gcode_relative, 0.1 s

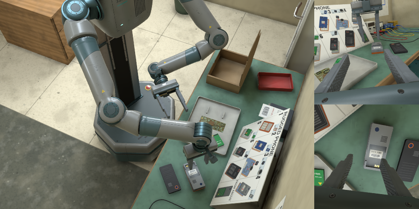R 738 -188 72, 1 0 -100, -38 -92 0, 63. L 496 -79 90, 94 -34 -6, -34 -94 0, 80. Camera 1106 -685 1428, -44 35 -83, 67 74 -4

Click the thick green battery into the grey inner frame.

T1 G91 G1 X-5.6 Y20.9 Z-4.1 A0.0 B0.0 C0.5 S54.0
